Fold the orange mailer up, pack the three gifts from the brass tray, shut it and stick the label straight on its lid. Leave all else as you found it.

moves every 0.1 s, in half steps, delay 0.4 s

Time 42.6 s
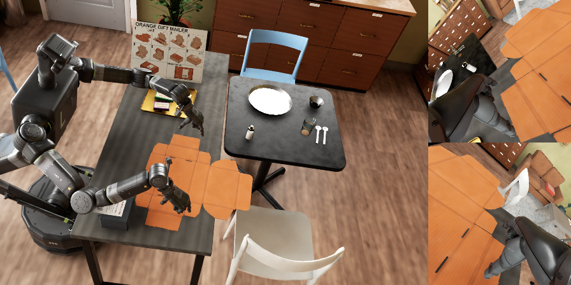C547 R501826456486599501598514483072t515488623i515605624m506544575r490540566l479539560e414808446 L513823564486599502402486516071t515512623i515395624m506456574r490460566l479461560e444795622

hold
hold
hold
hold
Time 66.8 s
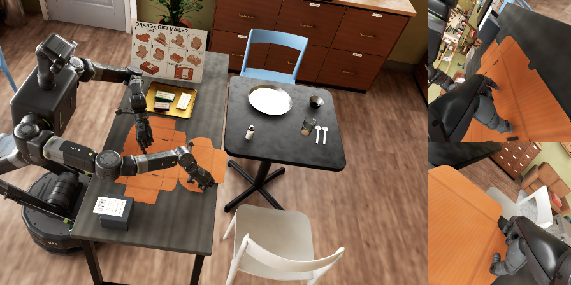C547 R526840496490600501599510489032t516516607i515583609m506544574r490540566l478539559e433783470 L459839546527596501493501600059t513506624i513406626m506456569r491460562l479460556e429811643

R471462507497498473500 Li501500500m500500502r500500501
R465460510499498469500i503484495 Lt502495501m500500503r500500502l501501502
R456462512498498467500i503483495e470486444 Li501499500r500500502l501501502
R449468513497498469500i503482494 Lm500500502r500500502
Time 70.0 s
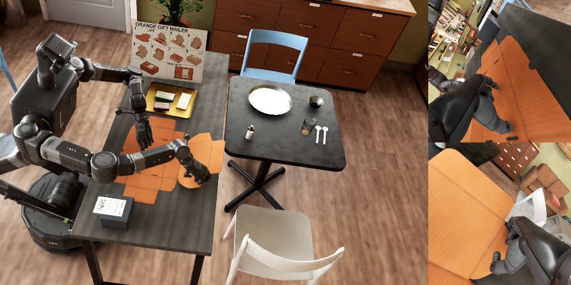C547 R519830497490600501599510489026t517520607i516579608m507543575r490540566l478539559e430776462 L459839547527596501493501600060t513506623i514405625m506456573r490460565l478461559e429811643

R477472501
R477476501
R477478501t500497500i500496500
R477482501t500502498i500490498m500500499r500500498l501500499
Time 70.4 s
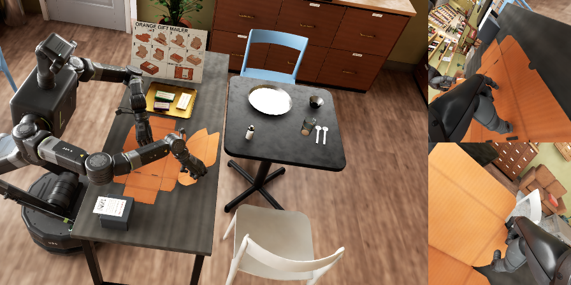C547 R514822498490600501599510489025t516522607i516582609m507543574r490540566l478539559e428772457 L459839547527596501493501600060t513506623i514405625m506456573r490460565l478461559e429811643

R477486501t501508497i502484496m500500497r500500497l501500497
R478488502t501512496i502481494m500500497
R480492503t501509498i502484495m500500497r500500497l501500497
R483494502t501508498i502487494m500500497r500500497l501501498e492490489
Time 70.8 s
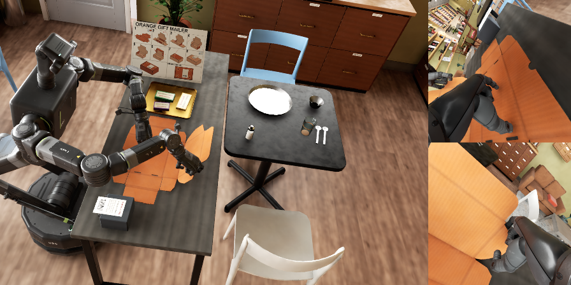C547 R509817498490600501599510489026t516521606i516582610m507543573r490540566l478539559e426770453 L459839547527596501493501600060t512506623i514405625m506456573r490460565l478461559e429811643

R487496502t501507499i502489495m500500497l501501498
R492498502t501507499i502491496m500500497r500500497l500500498
Rt501505499i502491497m500501498l500500498
Rt501505498i502491497r500501497l500500498
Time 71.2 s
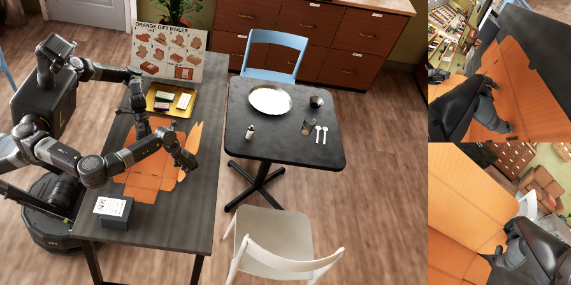C547 R505815498490600501599510488009t517532603i517569607m507543568r490540562l479539556e425768451 L459839546527596500493501600060t512506623i514405625m506456573r490460565l478461559e429811643

R501500503t501505498i501492497m500502499l500501498
R498494503t501506499i501492498
R488482505500500496500t500506499i501493498r499501498l500501499
R476468505500500491500i501492497l500501499
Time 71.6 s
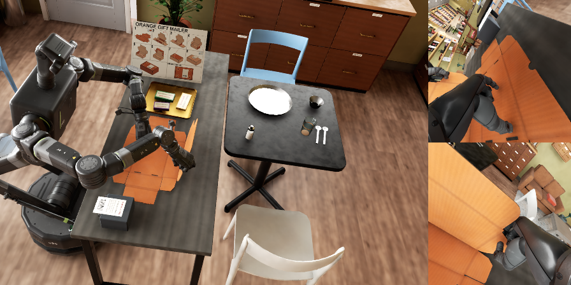C547 R504814498490600501599510488000t519541602i519560604m507543563r490540559l479540553e424767450 L459839546527596500493501600060t512506623i514405625m506456573r490460565l478461559e429811643

R462458506500500488500t500508497i501490496r499501499
R452452508498500487500t501509496i502489495r500502499
R441452508499500486500t501510495
R431460509499500486500t501511493i502488493e466476463
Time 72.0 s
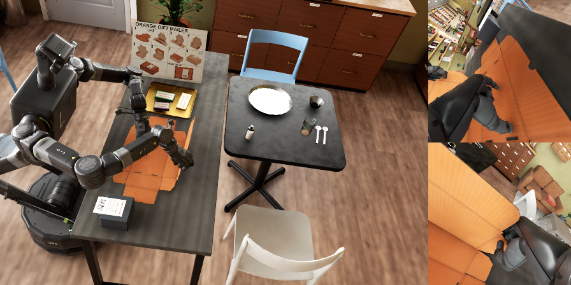C547 R502812499492600501599508488000t519543603i519558605m507545563r490541557l479541552e423766449 L459839546527596500493501600060t512506623i514405625m506456573r490460565l478461559e429811643

R421470511499500486500i501487493e465478464
R417482513498500487500e468484468
R414494511498500487500
R423502507499500490500
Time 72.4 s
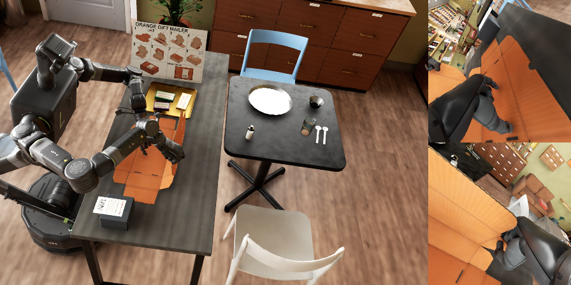C547 R492803500502600500599498488000t519543605i521558607m507545563r490543556l478541551e418763442 L459839546527596501493501600060t513506623i514405625m506456573r490460565l478461559e429811643

R452502503498500495500t503513491
hold
R501500498
hold
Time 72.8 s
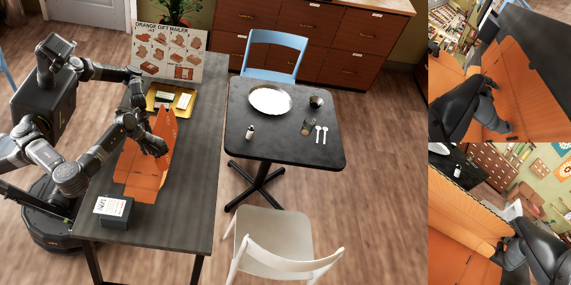C547 R473800503514599499598486488000t517542606i518558607m507545563r490543556l478541551e410760434 L459839547527596501493501600060t512506623i514405625m506456573r490460565l478461559e429811643

R507500499t502510493i502491495
R527498497501500507500t501503498i501497499
R550500493501498510500t500499500i500501500
R562504491501490514500t500498500 L502528505503500504500
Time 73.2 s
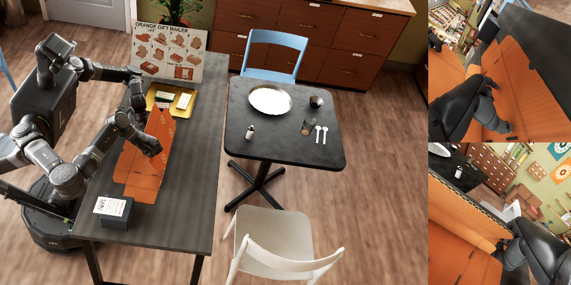C547 R471801503515599498598485488000t517542606i518558607m507545563r490543556l478541551e409760433 L459839547527596501493501600060t512506623i514405625m506456573r490460565l478461559e429811643

R565510491501480514500t500498500i499502500
R561516486500464516500t500497500i500503500e507512504
R555520483499448513500t500491500i499507500m500499502r500499502l500499501e500518496
R544518479500436509500t499486500i498513500m500499506r500498504l500499503e493526487
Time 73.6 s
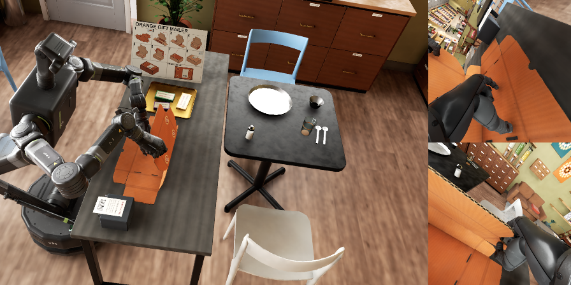C547 R478800502509600499599491490000t518540606i519559607m507545563r490543556l478541551e411761435 L459839547527596501493501600060t512506623i513405625m506456573r490460565l478461559e429811643

R534516476501430503500t499484501i498517500m499501506r500499503l500499503e493530487
R524514474500426500500t498485501i498514501m499500507r500499506l501499505e492534486
R516512475501424498500t498490501i499506500m499500505r500499505e500532496
R514510476500422500500t499494500m500500506r500500504l500500503
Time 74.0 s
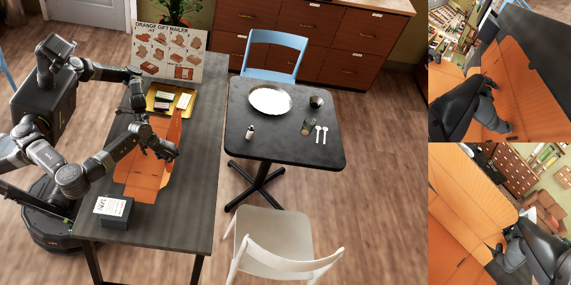C547 R489803499500600500597500524008t517532606i518566607m507544565r490542558l478541552e412764435 L459839547527596501493501600060t512506623i513405625m506456573r490460565l478461559e429811643

R514506478500422500500m500500507r500500502l500500502
R515506486500422500500m500500507r500500502l500500502
R515512490500424500500m500500506
R515524497500428500500m500499500
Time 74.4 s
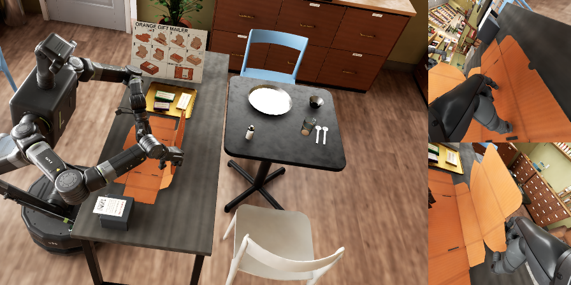C547 R492805493500600499571500570029t515517607i516578608m506544572r490541563l479540557e412770435 L459839547527596501493501600060t512506623i513405625m506456573r490460565l478461559e429811643

R517542503500438500500m500500497r500500501
R525570509500460500500m500500496l501499501
R530592517498480499500e531530554
R523600524498492499500
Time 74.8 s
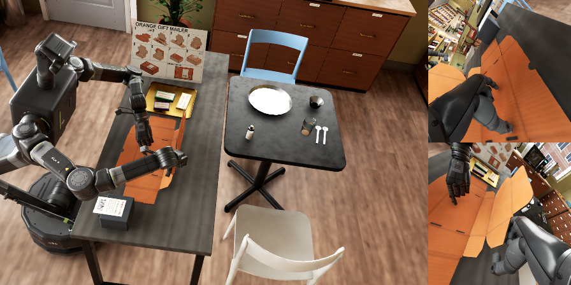C547 R495808491500600500524500597030t516517607i516578607m506544579r490541565l478540559e421775445 L459839547527596501493501600060t512506623i513405625m506456573r490460565l478461559e429811643

R511590529
R497576526
R487554520
R469512515
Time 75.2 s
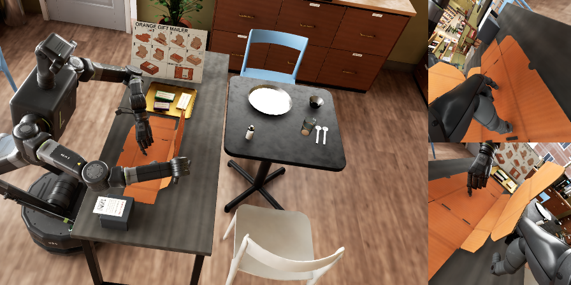C547 R500825494500600500505500600030t516517607i516578607m506544575r490541566l479539560e428781456 L459839547527596501493501600060t512506623i513405625m506456573r490460565l478461559e429811643

R457476510
R448462507e469484441
R441466506e466484442
R439478507e465492448
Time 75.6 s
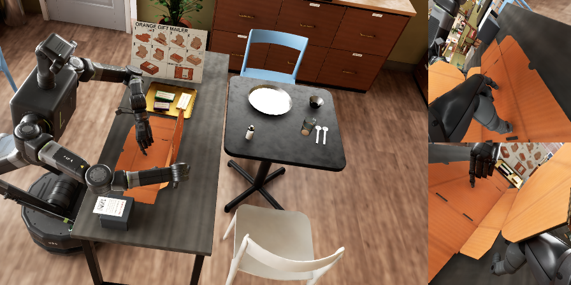C547 R497836499500600500505500600030t516517607i516578607m506544575r490541566l479539560e426788454 L459839547527596501493501600060t512506623i513405625m506456573r490460565l478461559e429811643

R439492507e466500454
R443504507
R448514507
R455518507
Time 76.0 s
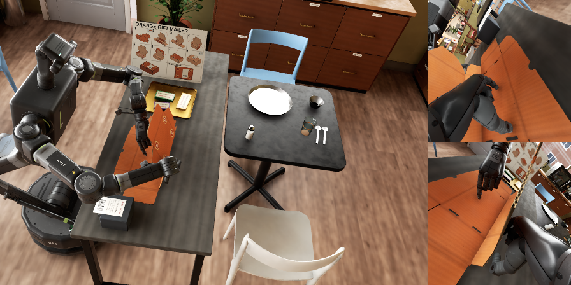C547 R485830500501600499505500600029t516517607i516578608m506544575r490541566l479539560e419785443 L459839547527596501493501600060t512506623i513405625m506456573r490460565l478461559e429811643

R465520505
R477516503
R492508502
R519492499
